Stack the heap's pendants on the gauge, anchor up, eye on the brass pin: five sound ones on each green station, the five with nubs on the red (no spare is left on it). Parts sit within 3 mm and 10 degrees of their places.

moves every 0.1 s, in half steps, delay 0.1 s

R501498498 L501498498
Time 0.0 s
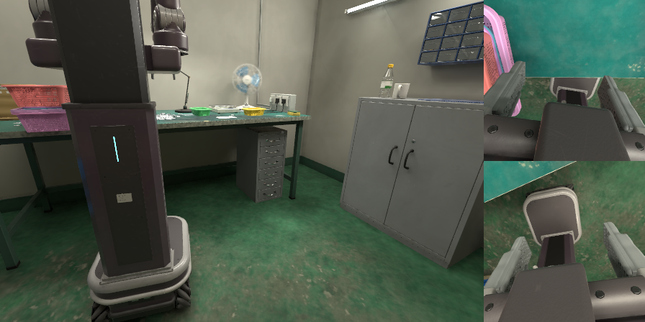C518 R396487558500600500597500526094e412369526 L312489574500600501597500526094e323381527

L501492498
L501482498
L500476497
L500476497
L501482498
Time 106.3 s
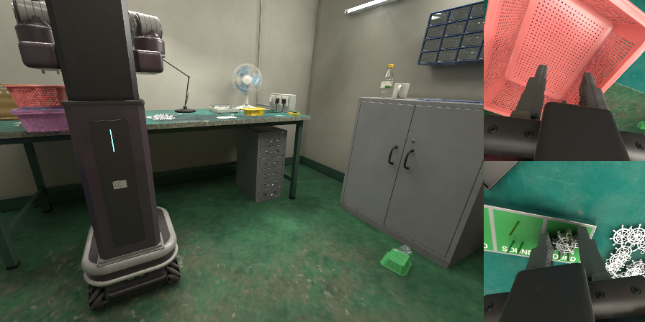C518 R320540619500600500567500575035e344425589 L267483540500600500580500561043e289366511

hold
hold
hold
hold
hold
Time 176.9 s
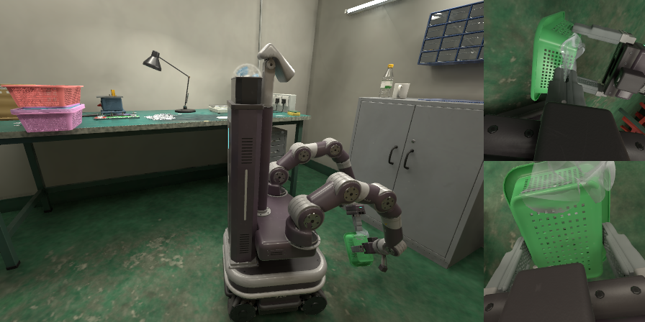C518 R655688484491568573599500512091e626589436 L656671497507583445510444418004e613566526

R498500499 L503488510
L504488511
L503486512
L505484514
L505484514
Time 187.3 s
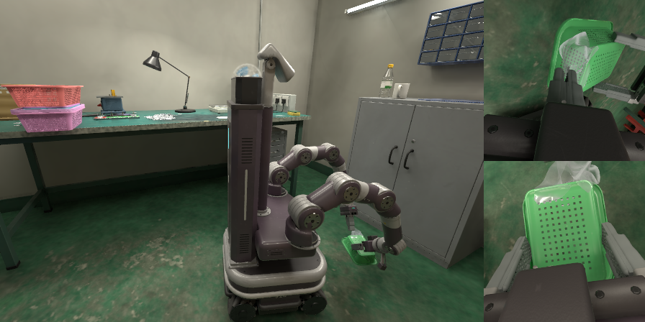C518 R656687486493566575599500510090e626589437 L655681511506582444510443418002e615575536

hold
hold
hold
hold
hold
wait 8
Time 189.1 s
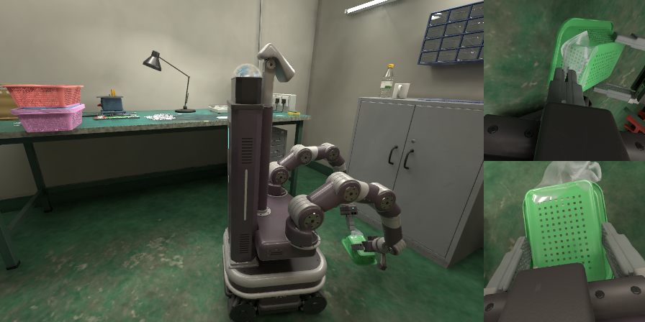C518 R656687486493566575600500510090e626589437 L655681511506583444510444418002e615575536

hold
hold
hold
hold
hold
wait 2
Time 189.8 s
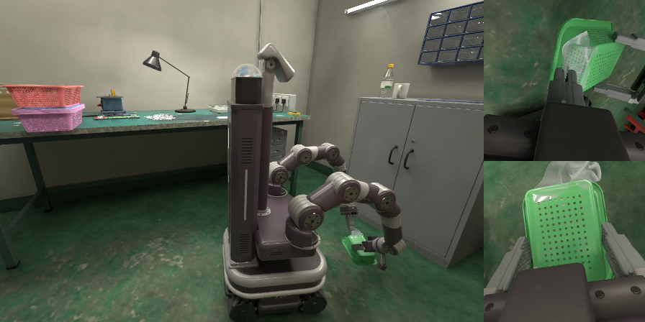C518 R656687486493566575600500510090e626589437 L655681511506583444510444418002e615575536

hold
hold
hold
hold
hold
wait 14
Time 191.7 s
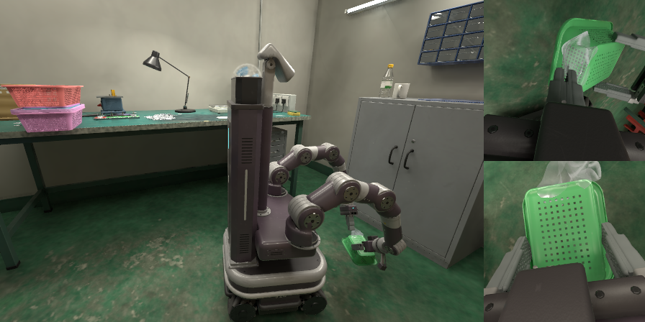C518 R656687486493566575600500510090e626589437 L655681511506583444510444418003e615575536

hold
hold
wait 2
L503494510
L502494511
L502494514
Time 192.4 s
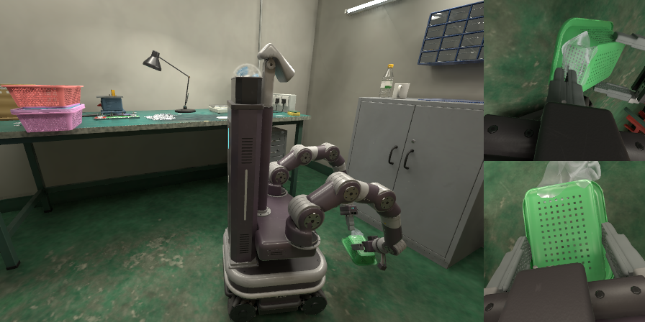C518 R656687486493566575600500510090e626589437 L655681511506583444510444418003e615575536

L504494515
L504492515
L502492517
L502492517
L502492517
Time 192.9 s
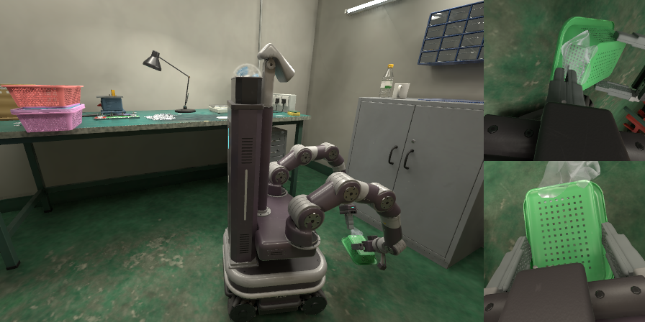C518 R656687486493566575600500510090e626589437 L655681513505582443510443418002e615575537

L504492515
hold
hold
L503494512
hold
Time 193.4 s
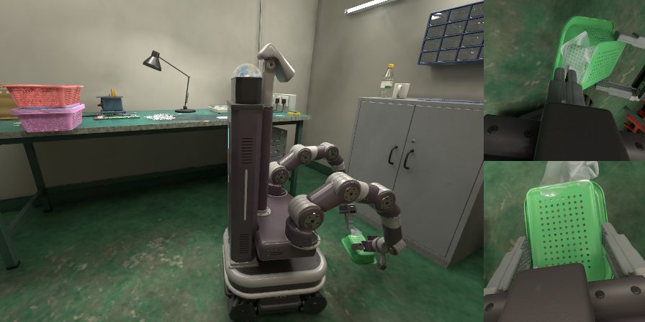C518 R656687487493565575599500510090e626589437 L654680514505582443510443418002e614575538

hold
hold
hold
hold
hold
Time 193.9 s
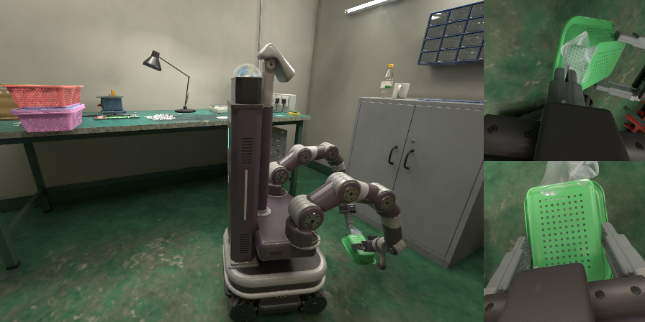C518 R656687487493565575599500510090e626589437 L654680514505582443510443418002e614575538

hold
hold
hold
hold
hold
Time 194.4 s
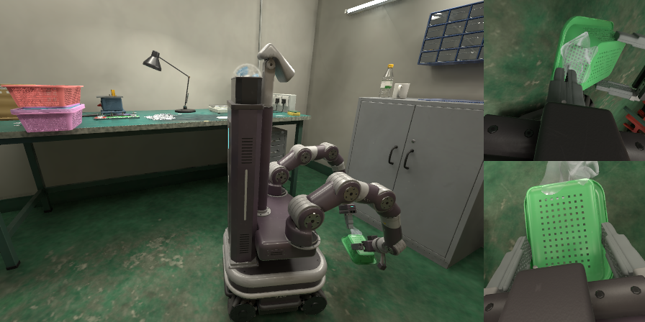C518 R656687487493565575599500510090e626589437 L654680514506582443510443418002e614575538

hold
hold
hold
hold
hold
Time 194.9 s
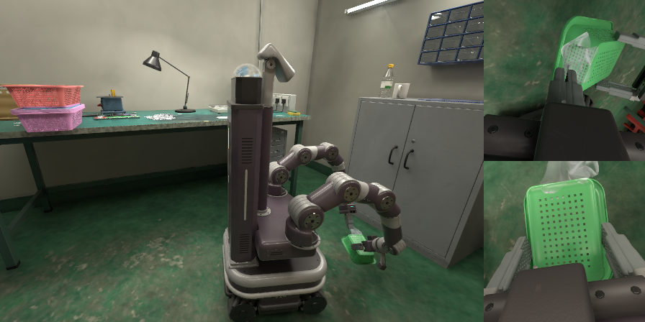C518 R656687487493565575599500510090e626589437 L654680514506582443510443418002e614575538

hold
hold
hold
hold
hold
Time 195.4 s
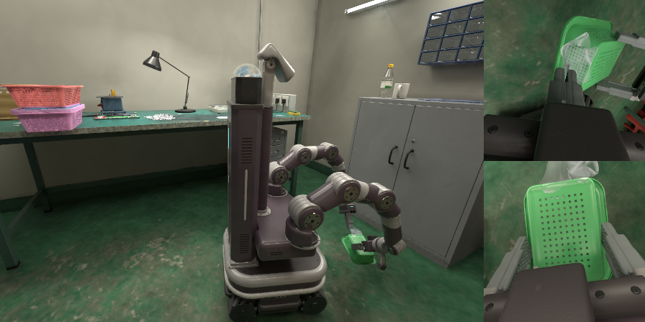C518 R656687487493565575599500510090e626589437 L654680514506582443510443418002e614575538

hold
hold
hold
hold
hold
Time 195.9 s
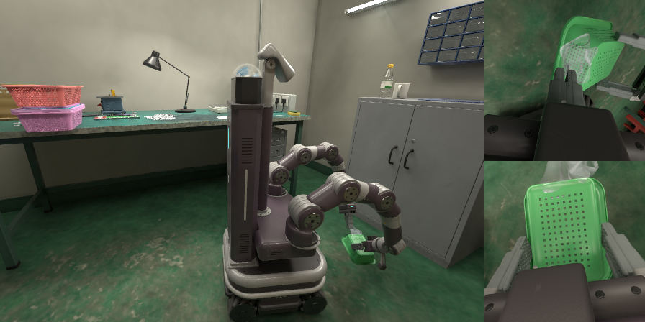C518 R656687486493566575599500510090e626589437 L654680514506582443510443418002e614575538

hold
hold
hold
hold
hold
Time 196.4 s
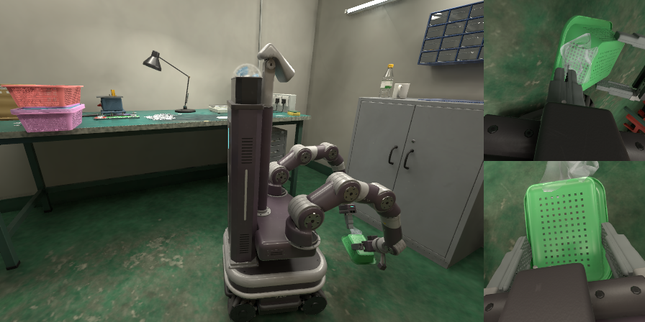C518 R656687486493566575600500510090e626589437 L654680514506582443510443418002e614575538

hold
hold
hold
hold
hold
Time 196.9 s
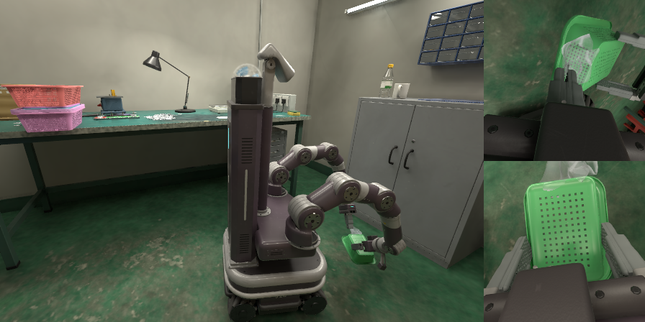C518 R656687486493566575600500510089e626589437 L654680514505582443510443418002e614575538

hold
hold
hold
hold
hold
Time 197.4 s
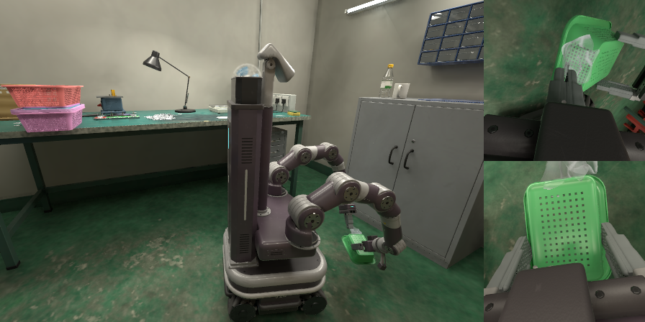C518 R656687486493566575600500510089e626589437 L654680514505582443510443418002e614575538

hold
hold
hold
hold
hold
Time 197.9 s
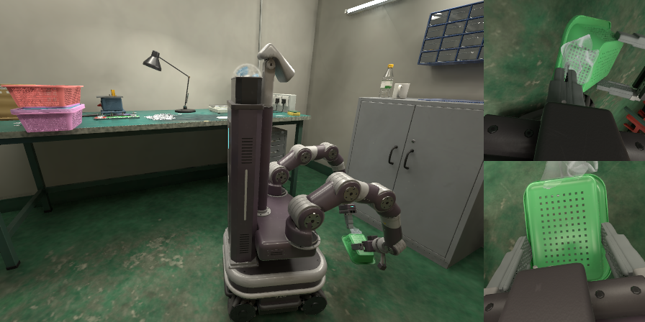C518 R656687486493566575600500510089e626589437 L654680514506582444510443418002e614575538

hold
hold
hold
hold
hold
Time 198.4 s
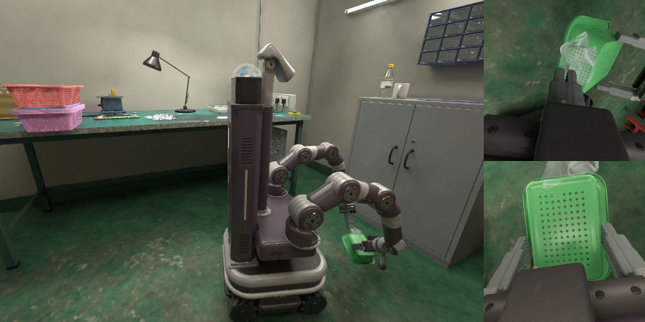C518 R656687486493566575600500510089e626589437 L654680514506582444510443418002e614575538

hold
hold
hold
hold
hold
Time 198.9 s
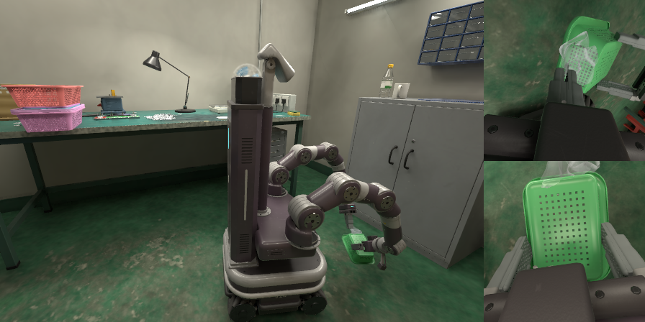C518 R656687486493566575599500510089e626589437 L655680514506582444510443418002e614575538

hold
hold
hold
hold
hold
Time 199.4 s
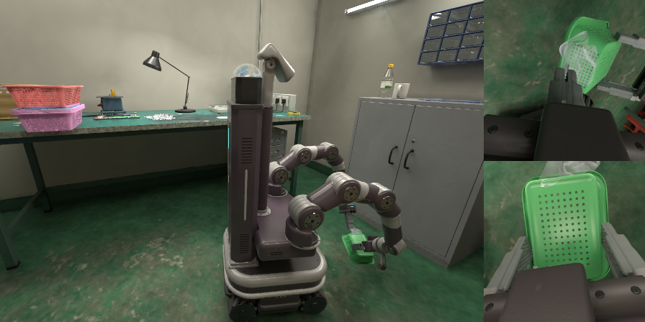C518 R656687486493566575600500510089e626589437 L655680514506582444510443418002e614575538

hold
hold
hold
hold
hold
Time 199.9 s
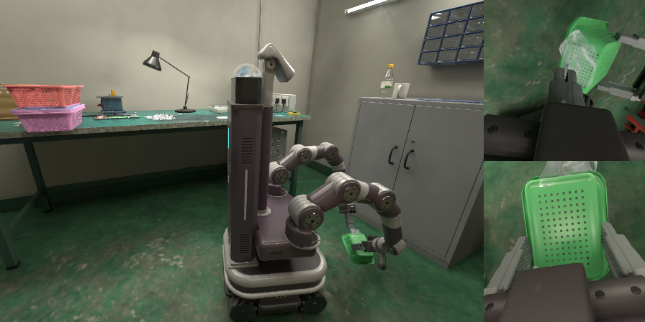C518 R656687486493566575600500510089e626589437 L655680514506582444510443418002e614575538

hold
hold
hold
hold
hold
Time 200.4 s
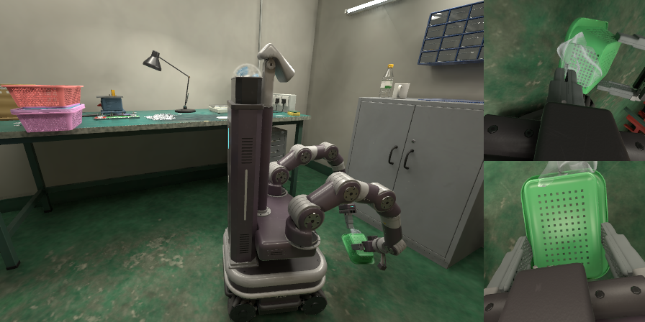C518 R656687486493566575600500510089e626589437 L655680514506583444510444418002e614575538

hold
hold
hold
R498500493498498499492
R498498493 L504494495
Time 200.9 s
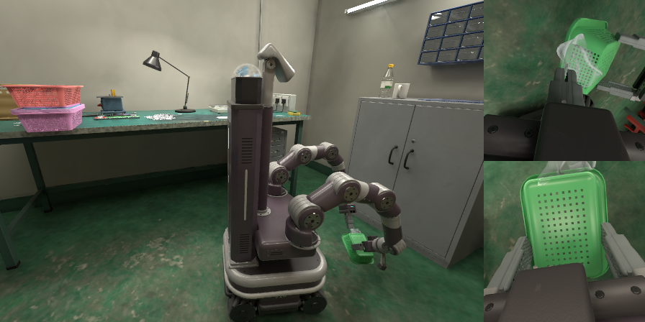C518 R656687486493566575600500510089e626589437 L655680514506583444510444418002e614575538

L505492476
R499492494 L507486460
R500488497 L507478448
R499484502 L506470449
R496484502 L504464465
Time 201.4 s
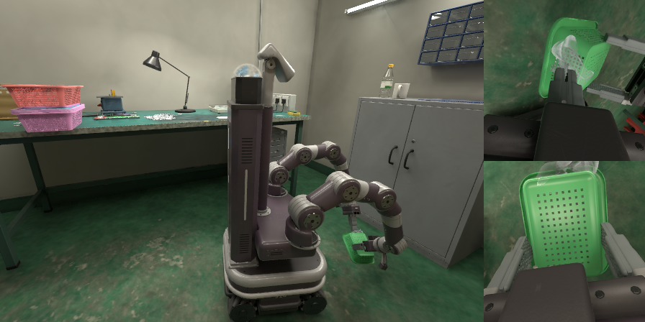C518 R656685485493567574600499510088e626588436 L656677506506584445511445417002e614572532

R496484505 L502460474
R498484506 L501462476
R496482505 L503462477
R496482505 L504464475
R496482505 L505466474
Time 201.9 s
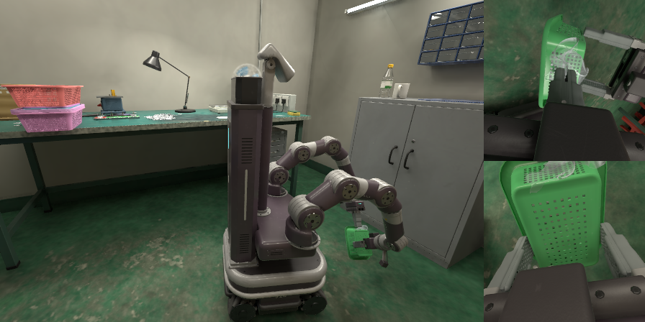C518 R656682485494567574600500509087e625584436 L657667500506583445511445417002e612564528

R496482505 L505468474
R496480505501496498500 L503470472
R496480505 L505472471
R498480503 L505474471
R498482503 L502480474
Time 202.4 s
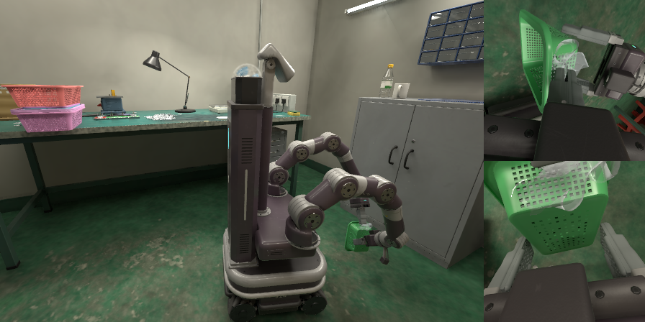C518 R656678485493568573600500509087e624581436 L658658493506583445511444418002e609558523

R499484504 L503486480
R499488504 L504492485
R499490502 L503496490
L502500494500500497500
hold
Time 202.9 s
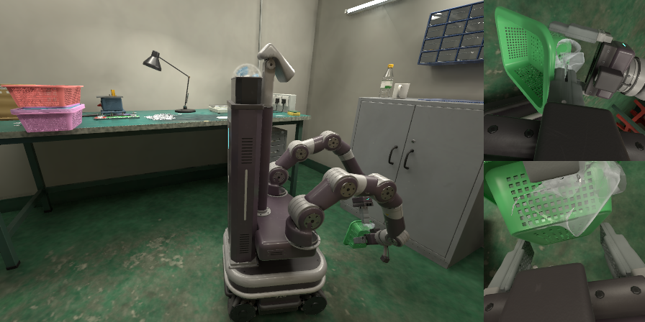C518 R656676485493567574600500510087e624579436 L658654489506583445511445417001e608556521

hold
R498494503
hold
hold
hold
hold
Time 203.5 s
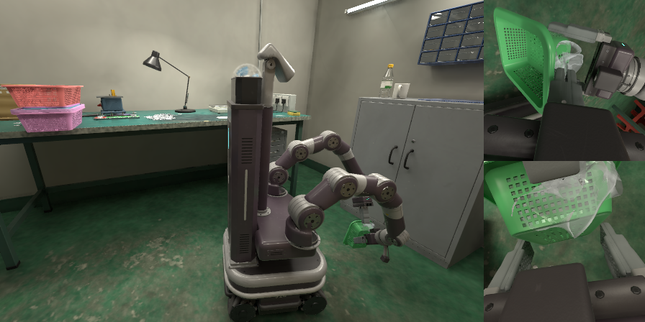C518 R656676485493567573600501510087e624579436 L658654489506583445510444417001e608555521

hold
hold
hold
hold
hold
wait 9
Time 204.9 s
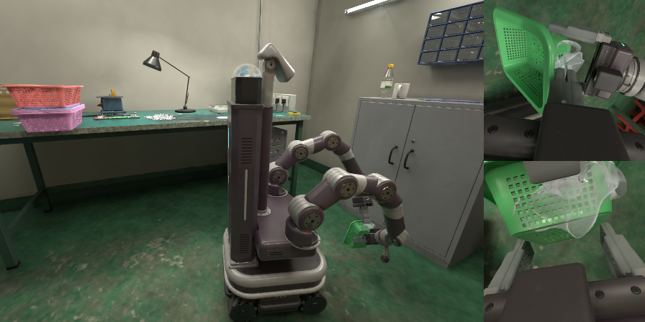C518 R656676485493567573600500510087e624579436 L658654489507583445510444418001e608555521

hold
hold
hold
hold
hold
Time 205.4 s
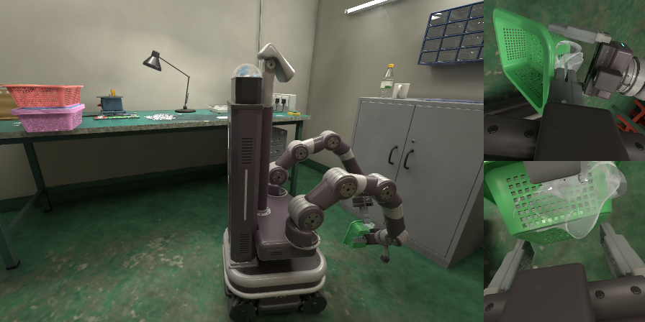C518 R656676485492567573600501510087e624579436 L658654489507583445510444418001e608555521

hold
hold
hold
hold
L498504499
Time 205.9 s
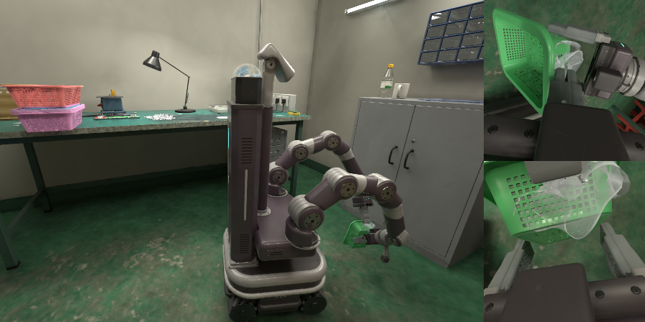C518 R656676485492567573600500510087e624579436 L658654489507583445510444418001e608555521

hold
hold
hold
hold
hold
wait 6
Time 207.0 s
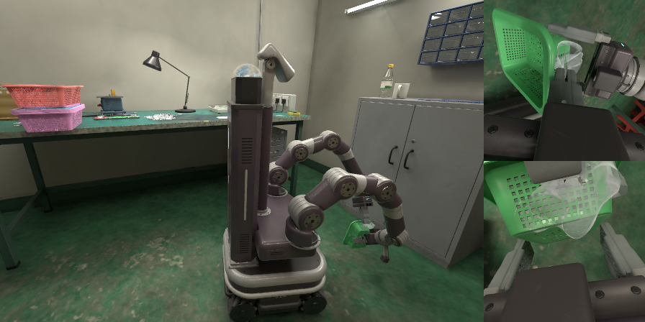C518 R656676485492567573599500510087e624579436 L658654489507583445510444418001e607555521

hold
hold
hold
hold
hold
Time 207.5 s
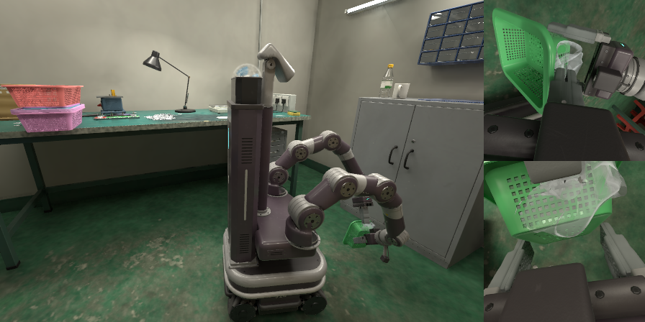C518 R656676485492567573599500510087e624579436 L658654489507583445510444418001e607555521

hold
hold
hold
hold
hold
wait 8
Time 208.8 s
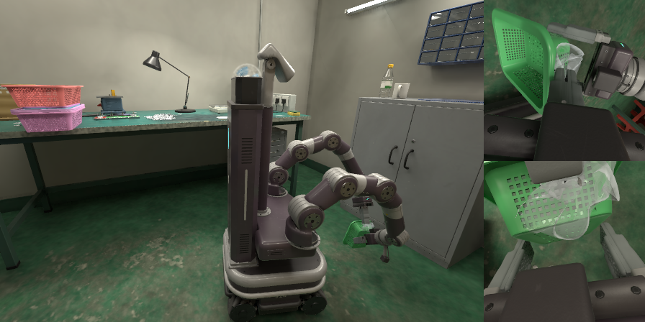C518 R656676485492567573599500510087e624579436 L658654489507583445510444418001e607555521

hold
hold
hold
hold
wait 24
R499494502501500498510
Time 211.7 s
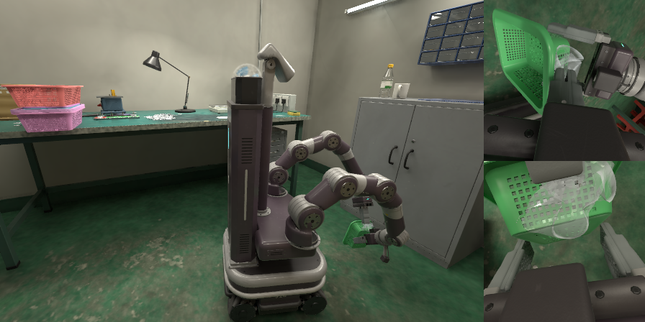C518 R656676485492567573599500510087e624579436 L658654489507583445510444418002e607555521

hold
R500496500
hold
R501496498
R502492494
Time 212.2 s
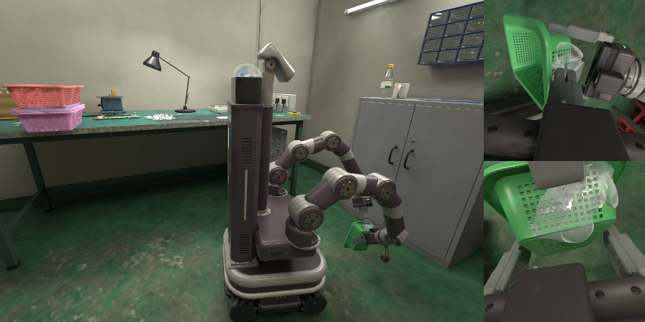C518 R656676485493567574599500510094e624579436 L658655489507583445510444418001e608556521

R501488488
R502480474
R504478458
R506488439496500499500
R508504423492500501500
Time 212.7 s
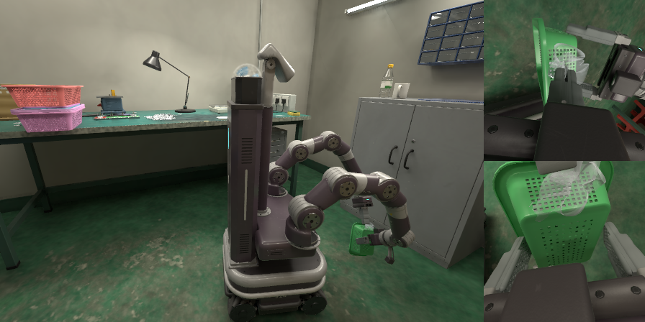C518 R657672478493567574599500510094e623576432 L658655489507583445510444418001e608556521

R509514419490500500500
R508522420487498500500
R507524428487498500500
R506522439490500500500
R504516458493500500500
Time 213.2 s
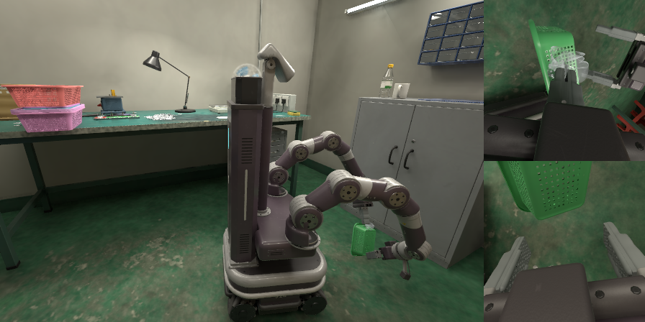C518 R659677457492574567599501511094e624577421 L658655489507583445510444418001e608556521

R502510474
R501502488497500500500
R500500497
hold
hold
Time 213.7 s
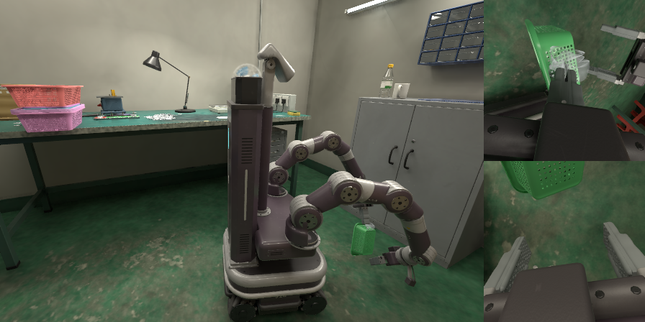C518 R660679452492576565599501511094e625579418 L658655489507583445510444418001e608556521

hold
hold
R499498502
hold
R499498502
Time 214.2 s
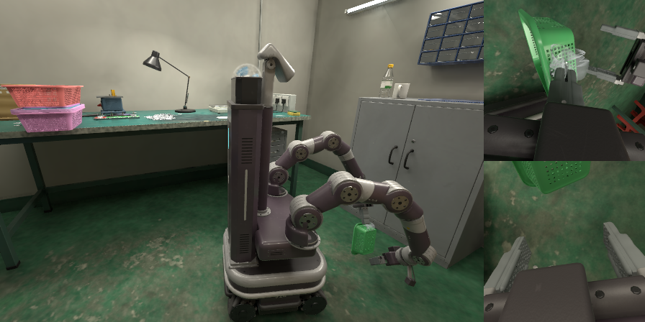C518 R660679452492576565599501511094e625579418 L658655489507583445510444418001e608556521

hold
hold
hold
hold
hold
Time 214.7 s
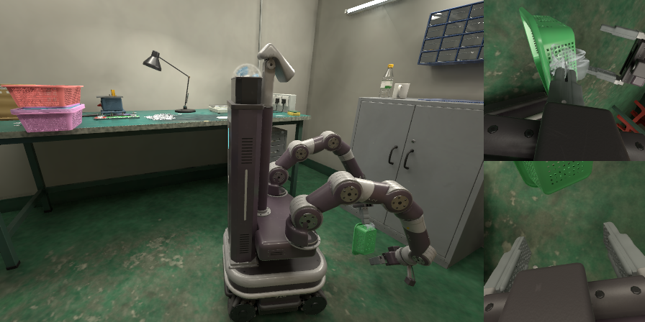C518 R660679452492576565599501511094e625579418 L658655489507583445510444418001e608556521

hold
hold
hold
hold
hold
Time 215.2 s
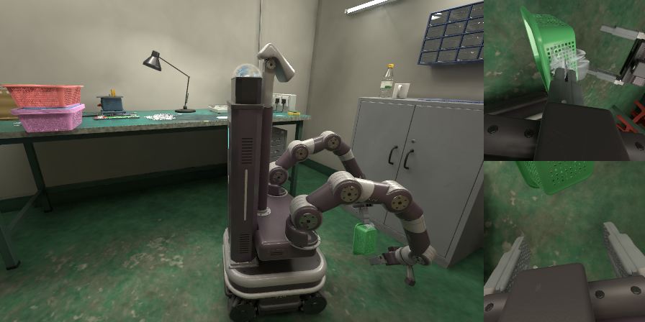C518 R660679452492576565599501511094e625579418 L658655489507583445510444418002e608556521

hold
hold
hold
hold
hold
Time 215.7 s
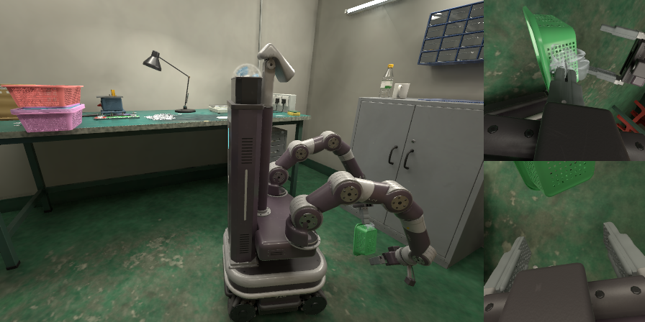C518 R660679452492576565599501511094e625579418 L658655489507583445510444418001e608556521

hold
hold
hold
hold
hold
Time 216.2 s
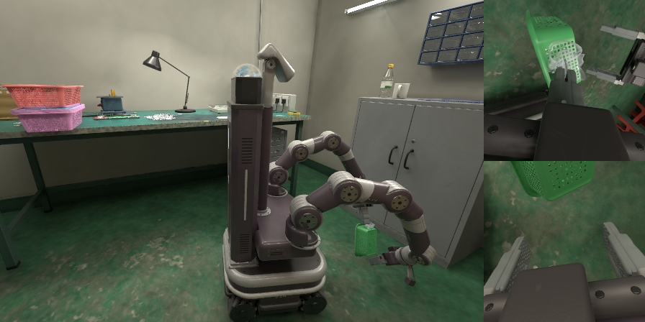C518 R660679452492576565599501511094e625579418 L658655489507583445510444418001e608556521

hold
hold
hold
hold
hold
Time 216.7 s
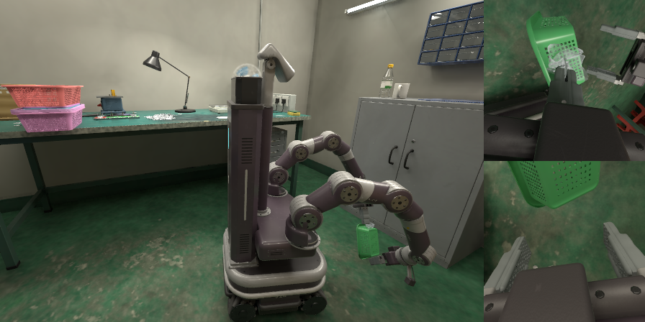C518 R660679452492576565599501511094e625579418 L658655489507583445510444418002e608556521

hold
hold
hold
hold
hold
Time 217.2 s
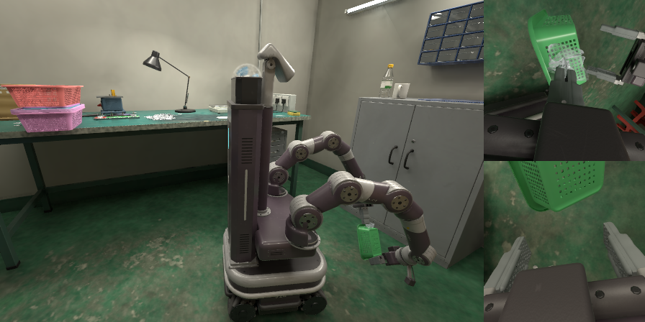C518 R660679452492576565599501511094e625579418 L658655489507583445510444418001e608556521

hold
hold
hold
hold
hold
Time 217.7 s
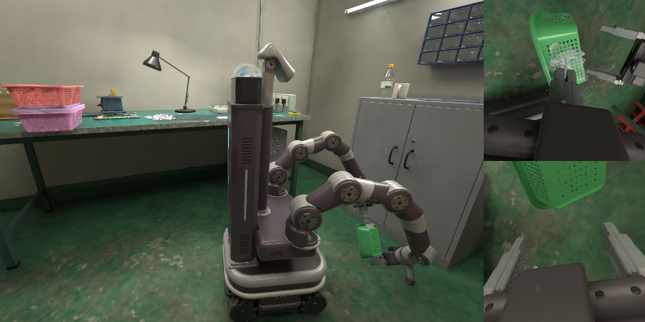C518 R660679452492576565599501511094e625579418 L658655489507583445510444418002e608556521

hold
hold
hold
hold
hold
